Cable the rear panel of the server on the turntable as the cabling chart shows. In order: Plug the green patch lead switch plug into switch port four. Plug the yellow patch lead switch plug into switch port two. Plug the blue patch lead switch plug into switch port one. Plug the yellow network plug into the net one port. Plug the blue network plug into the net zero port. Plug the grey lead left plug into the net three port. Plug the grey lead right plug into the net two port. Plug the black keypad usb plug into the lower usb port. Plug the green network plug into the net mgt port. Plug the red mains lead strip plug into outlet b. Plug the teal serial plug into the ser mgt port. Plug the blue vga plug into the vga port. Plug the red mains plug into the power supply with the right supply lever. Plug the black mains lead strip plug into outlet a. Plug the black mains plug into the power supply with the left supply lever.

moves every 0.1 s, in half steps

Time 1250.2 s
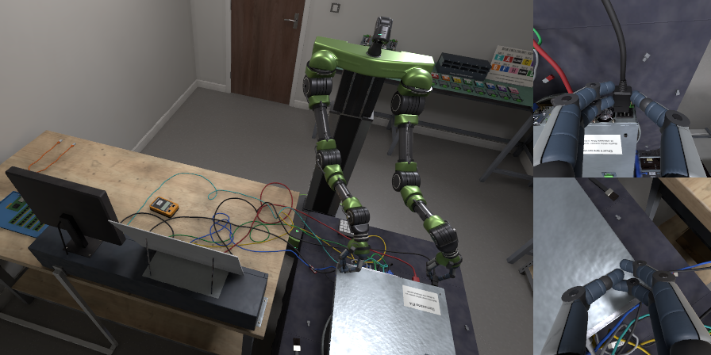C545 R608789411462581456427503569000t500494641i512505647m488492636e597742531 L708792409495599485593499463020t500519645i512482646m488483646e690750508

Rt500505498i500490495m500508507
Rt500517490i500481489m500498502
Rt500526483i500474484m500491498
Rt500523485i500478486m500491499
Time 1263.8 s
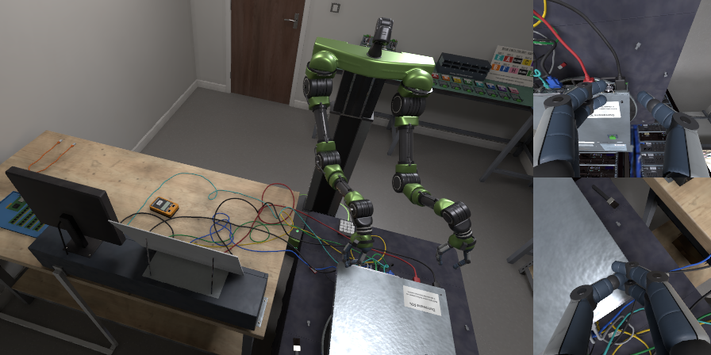C545 R608778412461581457427501568000t500503640i512495643m488491641e597744532 L713771414490595472592498460042t500530645i512471647m488471647e694755514

R495500505t500490504m500512507 L495494509
Ri500510505
hold
R499498504i500511505m500513506
Rt500490503
hold
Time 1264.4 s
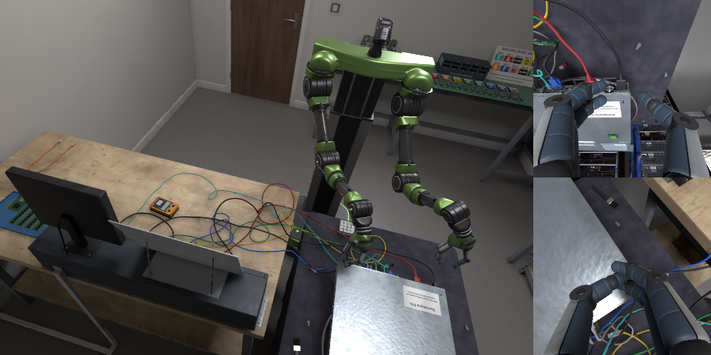C545 R607778412461581457427501568000t500502639i512494643m488490640e596745532 L712770414490595472592498460042t500530645i512471647m488471647e693755514

Rm500513507
Rt500491503
R510496513499498504500t500488504i500514507m500516508 L499496506t500507500i500493500m500493500
R535490538498492512500t500473506i500530509m500532510 L501492512t500516500i500485500m500485500
R565484571493486523500t500454506i500549509m500548511 L505486522t500523500i500478500m500478500
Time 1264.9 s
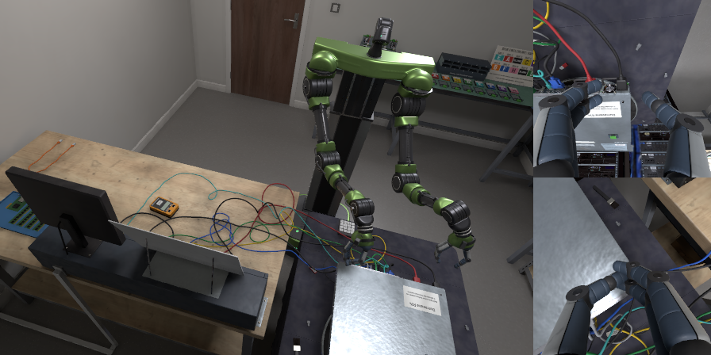C545 R610777415459580455425499566000t500495640i512505647m488495642e597746534 L713770415490596472592498460062t500540645i512461647m488461647e694755515

R591476604484482532500t500448505i500560505m500560508 L506478532500498500500m500482500
R605470628472480538500t500459500 L507470541
R606464642461478539500t500480498i500520496m500525496 L508464549i500496500
R605462648452474534500t500492499m500511497 L507460556500500502500i500498500
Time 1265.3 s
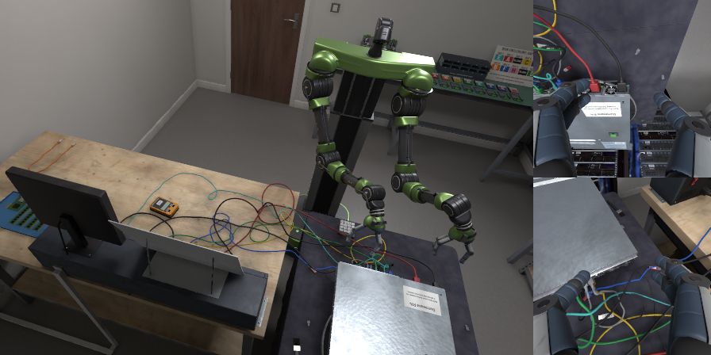C545 R626773433452563439419494558090t500445644i512554649m488551648e603759550 L714765421490595472592499461089t500554645i512448647m488447647e694757517

R605462648447466527500t500498500i500501498m500504498 L506456562
R602466637450460518500t500500501 L503458560
R589474614461458509500t500501501 L502464552
R569484582474464503500 L503472540500502498500
